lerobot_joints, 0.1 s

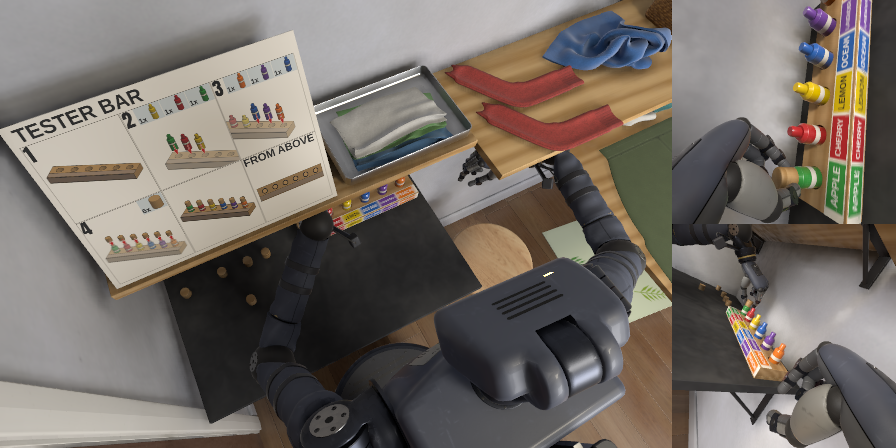R joints 1 52 6 81 118 -74 -73, 469 -386 73, 16 50 -85, 52 69 50, 10, tips 15 29 124, 15 65 125, 6 43 74, -10 40 66, -21 39 60. L joints 35 12 -42 100 14 -79 -8, 581 42 76, 29 28 -91, -68 73 1, 6, tips 16 -32 123, 16 -62 125, 7 -45 63, -10 -43 56, -22 -42 51. Torso joints 671. Base. Camera 98 219 1085, 38 -20 -90, -47 -88 0
{"right_j1.pos": 1.5, "right_j2.pos": 52.4, "right_j3.pos": 6.4, "right_j4.pos": 80.8, "right_j5.pos": 118.1, "right_j6.pos": -74.3, "right_j7.pos": -73.2, "right_grip.pos": 11, "right_thumb_x.pos": 15.4, "right_thumb_y.pos": 28.9, "right_thumb_z.pos": 124.2, "right_index_x.pos": 15.5, "right_index_y.pos": 64.8, "right_index_z.pos": 125.2, "right_middle_x.pos": 6.2, "right_middle_y.pos": 43.2, "right_middle_z.pos": 74.3, "right_ring_x.pos": -9.6, "right_ring_y.pos": 39.9, "right_ring_z.pos": 65.6, "right_little_x.pos": -21.1, "right_little_y.pos": 39.3, "right_little_z.pos": 59.9, "left_j1.pos": 35.5, "left_j2.pos": 12.4, "left_j3.pos": -42.0, "left_j4.pos": 100.4, "left_j5.pos": 14.5, "left_j6.pos": -79.4, "left_j7.pos": -8.5, "left_grip.pos": 7, "left_thumb_x.pos": 16.1, "left_thumb_y.pos": -31.9, "left_thumb_z.pos": 123.5, "left_index_x.pos": 15.8, "left_index_y.pos": -61.8, "left_index_z.pos": 124.8, "left_middle_x.pos": 6.7, "left_middle_y.pos": -44.6, "left_middle_z.pos": 62.8, "left_ring_x.pos": -9.8, "left_ring_y.pos": -43.0, "left_ring_z.pos": 55.7, "left_little_x.pos": -22.1, "left_little_y.pos": -41.6, "left_little_z.pos": 50.7, "t1.pos": 671.5, "forward.pos": 0.0, "left.pos": 0.0, "turn_left.pos": 0.0}

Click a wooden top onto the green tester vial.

{"right_j1.pos": 1.5, "right_j2.pos": 52.4, "right_j3.pos": 6.4, "right_j4.pos": 80.8, "right_j5.pos": 118.1, "right_j6.pos": -74.3, "right_j7.pos": -73.2, "right_grip.pos": 11, "right_thumb_x.pos": 15.3, "right_thumb_y.pos": 29.4, "right_thumb_z.pos": 124.2, "right_index_x.pos": 15.4, "right_index_y.pos": 64.0, "right_index_z.pos": 125.1, "right_middle_x.pos": 6.0, "right_middle_y.pos": 43.6, "right_middle_z.pos": 73.7, "right_ring_x.pos": -9.6, "right_ring_y.pos": 39.9, "right_ring_z.pos": 65.6, "right_little_x.pos": -20.9, "right_little_y.pos": 39.3, "right_little_z.pos": 60.0, "left_j1.pos": 35.7, "left_j2.pos": 12.3, "left_j3.pos": -41.9, "left_j4.pos": 100.6, "left_j5.pos": 14.6, "left_j6.pos": -79.7, "left_j7.pos": -8.5, "left_grip.pos": 0, "left_thumb_x.pos": 16.2, "left_thumb_y.pos": -40.8, "left_thumb_z.pos": 121.1, "left_index_x.pos": 17.5, "left_index_y.pos": -52.6, "left_index_z.pos": 122.3, "left_middle_x.pos": 6.7, "left_middle_y.pos": -44.7, "left_middle_z.pos": 62.8, "left_ring_x.pos": -9.9, "left_ring_y.pos": -43.2, "left_ring_z.pos": 55.6, "left_little_x.pos": -21.8, "left_little_y.pos": -41.6, "left_little_z.pos": 50.6, "t1.pos": 671.4, "forward.pos": 0.2, "left.pos": 0.0, "turn_left.pos": 0.0}
